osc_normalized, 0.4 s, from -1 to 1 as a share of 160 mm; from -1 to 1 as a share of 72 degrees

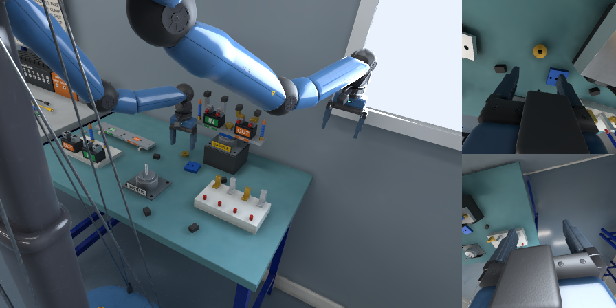R 626 -511 318, 0 0 -100, 0 -100 0, 94. L 553 62 83, 0 0 -100, 17 -99 0, 78. Base. Camera -371 -573 779, 77 34 -55, 46 -88 10

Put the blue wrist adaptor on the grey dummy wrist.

[0.000, 0.000, 0.000, 0.000, 0.000, 0.000, -1.00, -0.025, -0.040, 0.052, 0.000, 0.000, 0.000, -0.66, 0.000, 0.000, 0.000]
